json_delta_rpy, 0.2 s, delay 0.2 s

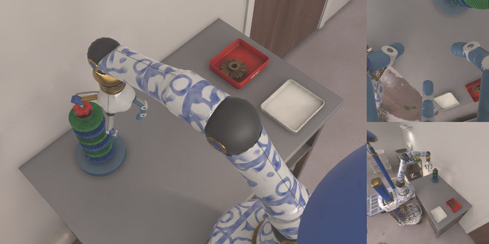R 549 92 347, 4 0 -100, 46 -89 2, 71, tips 0 -44 147, 38 22 147, -38 22 147. Base. Camera -2 368 1232, 41 -36 -84, -70 -71 -3

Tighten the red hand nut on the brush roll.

{"arm": {"position": {"x": -4.3, "y": -1.8, "z": 1.3}, "rotation": {"roll": -0.2, "pitch": 0.2, "yaw": 1.5}, "grip": 0.51}}
